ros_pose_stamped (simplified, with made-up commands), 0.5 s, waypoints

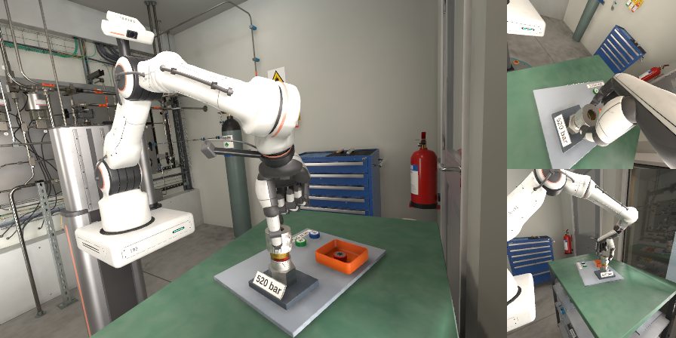R 627 63 141, 1 0 -100, -44 90 -1, 32, tips 21 29 176, 21 101 178, 9 64 89, -14 61 79, -31 60 72. Base. Camera 915 -379 364, -60 79 -14, 80 59 -10
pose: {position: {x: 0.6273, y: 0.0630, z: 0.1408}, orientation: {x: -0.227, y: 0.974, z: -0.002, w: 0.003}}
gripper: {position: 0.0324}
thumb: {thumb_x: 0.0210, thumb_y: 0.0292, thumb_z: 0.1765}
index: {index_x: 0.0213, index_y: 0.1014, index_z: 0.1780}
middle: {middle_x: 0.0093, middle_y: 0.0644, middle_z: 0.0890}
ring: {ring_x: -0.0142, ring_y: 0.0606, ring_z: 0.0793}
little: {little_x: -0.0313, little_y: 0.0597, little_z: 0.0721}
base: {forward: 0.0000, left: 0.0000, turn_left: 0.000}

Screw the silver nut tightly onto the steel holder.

pose: {position: {x: 0.6270, y: 0.0633, z: 0.1280}, orientation: {x: -0.226, y: 0.974, z: -0.002, w: 0.004}}
gripper: {position: 0.0174}
thumb: {thumb_x: 0.0225, thumb_y: 0.0527, thumb_z: 0.1715}
index: {index_x: 0.0239, index_y: 0.0786, index_z: 0.1720}
middle: {middle_x: 0.0093, middle_y: 0.0645, middle_z: 0.0891}
ring: {ring_x: -0.0144, ring_y: 0.0610, ring_z: 0.0789}
little: {little_x: -0.0307, little_y: 0.0596, little_z: 0.0722}
base: {forward: 0.0000, left: 0.0001, turn_left: 0.000}
